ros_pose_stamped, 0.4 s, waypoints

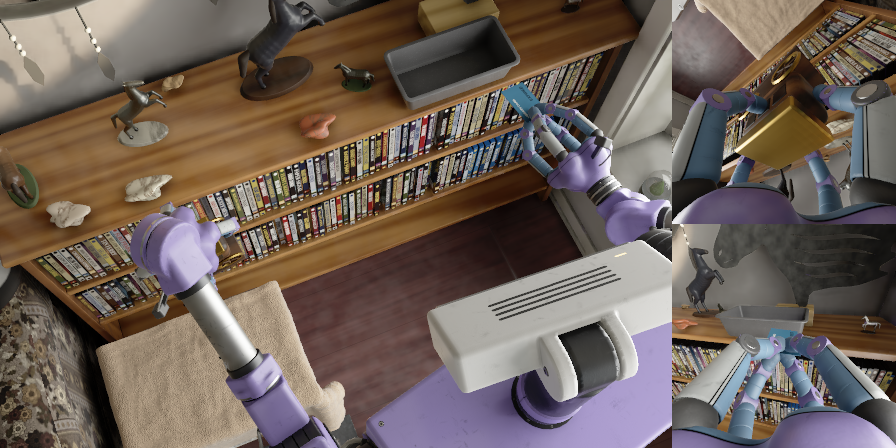R 459 -490 921, 100 -3 2, 0 -70 -72, 0, tips 0 -8 177, 8 2 178, -7 6 176, -16 -4 171. L 609 201 916, 32 -15 -93, 13 99 -11, 110, tips 0 64 179, 43 0 175, 0 -66 179, -40 -1 174. Camera -8 250 2257, 35 -20 -92, -57 -82 -4
right_pose: {position: {x: 0.4586, y: -0.4896, z: 0.9212}, orientation: {x: -0.640, y: 0.280, z: -0.663, w: 0.270}}
right_gripper: {position: 0.0000}
right_thumb: {thumb_x: 0.0000, thumb_y: -0.0082, thumb_z: 0.1772}
right_index: {index_x: 0.0083, index_y: 0.0022, index_z: 0.1779}
right_middle: {middle_x: -0.0069, middle_y: 0.0059, middle_z: 0.1761}
right_ring: {ring_x: -0.0164, ring_y: -0.0036, ring_z: 0.1708}
left_pose: {position: {x: 0.6087, y: 0.2012, z: 0.9163}, orientation: {x: 0.054, y: 0.982, z: -0.067, w: 0.169}}
left_gripper: {position: 0.1105}
left_thumb: {thumb_x: 0.0000, thumb_y: 0.0645, thumb_z: 0.1786}
left_index: {index_x: 0.0428, index_y: -0.0004, index_z: 0.1750}
left_middle: {middle_x: 0.0005, middle_y: -0.0656, middle_z: 0.1789}
left_ring: {ring_x: -0.0399, ring_y: -0.0006, ring_z: 0.1742}

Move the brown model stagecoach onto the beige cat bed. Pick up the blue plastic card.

right_pose: {position: {x: 0.4489, y: -0.3951, z: 0.9617}, orientation: {x: -0.639, y: 0.242, z: -0.660, w: 0.311}}
right_thumb: {thumb_x: 0.0000, thumb_y: 0.0199, thumb_z: 0.1552}
right_index: {index_x: -0.0338, index_y: 0.0003, index_z: 0.1409}
right_middle: {middle_x: 0.0021, middle_y: -0.0311, middle_z: 0.1431}
right_ring: {ring_x: 0.0067, ring_y: 0.0003, ring_z: 0.1538}
left_pose: {position: {x: 0.5857, y: 0.2133, z: 0.8206}, orientation: {x: 0.053, y: 0.986, z: -0.066, w: 0.143}}
left_gripper: {position: 0.0953}
left_thumb: {thumb_x: 0.0000, thumb_y: 0.0295, thumb_z: 0.1685}
left_index: {index_x: 0.0189, index_y: -0.0012, index_z: 0.1650}
left_middle: {middle_x: 0.0025, middle_y: -0.0166, middle_z: 0.1619}
left_ring: {ring_x: -0.0218, ring_y: -0.0006, ring_z: 0.1671}
